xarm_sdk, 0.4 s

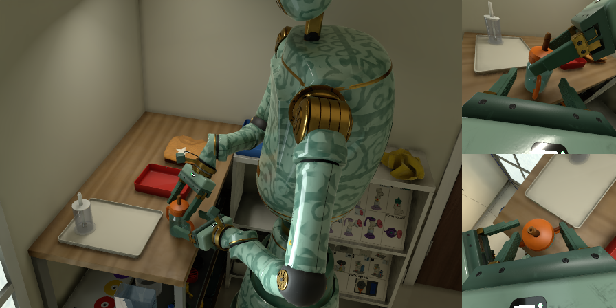R 372 38 90, 49 40 -78, 59 -81 -4, 79. L 337 71 68, 71 -66 -25, -68 -73 0, 85. Base. Camera 256 1029 909, -2 -85 -53, -100 -1 5
right.set_servo_cartesian([372.1, 37.8, 90.2, -176.9, -39.1, 34.1])
right.set_gripper_position(608)
left.set_servo_cartesian([337.5, 71.1, 68.4, -179.3, -75.4, -43.5])
left.set_gripper_position(657)
base.move(0.0, 0.0, 0.0)

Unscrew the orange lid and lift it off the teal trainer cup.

right.set_servo_cartesian([374.2, 39.3, 90.0, -171.1, -18.1, 12.4])
left.set_servo_cartesian([370.9, 40.7, 47.0, -179.3, -76.2, -43.6])
base.move(-0.1, 0.1, 0.0)
